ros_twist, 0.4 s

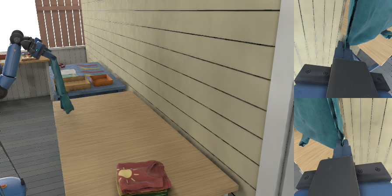R 569 -150 473, 83 2 -56, 56 2 83, 4. L 561 145 473, 83 1 -56, -56 -1 -83, 5. Base. Camera 475 -1866 753, 36 87 -33, 92 -39 -3

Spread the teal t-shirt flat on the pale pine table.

right_twist: {linear: {x: 0.000, y: 0.000, z: 0.000}, angular: {x: 0.00, y: 0.00, z: 0.00}}
right_gripper: {position: 0.000}
left_twist: {linear: {x: 0.000, y: 0.000, z: 0.000}, angular: {x: 0.00, y: 0.00, z: 0.00}}
left_gripper: {position: 0.000}
cmd_vel: {linear: {x: -0.001, y: 0.000}, angular: {z: 0.000}}
